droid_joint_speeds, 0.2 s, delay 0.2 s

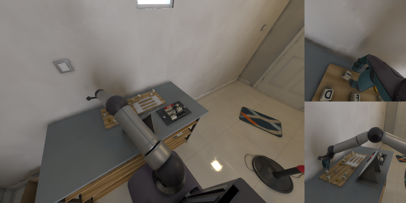R joints -15 69 -6 45 -19 35 42, 806 133 825, 0 0 -100, 97 -24 0, 31, tips 15 24 124, 24 70 126, 6 70 125, -10 41 66, -21 39 59. Torso joints 629. Base. Head -31 44. Camera 13 113 1518, 61 -37 -70, -51 -86 0

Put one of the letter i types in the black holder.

[-0.01, 0.08, -0.02, -0.06, 0.00, -0.03, 0.02, 0.66, 0.000, 0.000, 0.000, 0.000, 0.000, 0.000, 0.000, 0.000, 0.000, 0.000, 0.000, 0.000, 0.000, 0.000, 0.000, 0.000, 0.000, 0.000, 0.00, 0.00, 0.00]
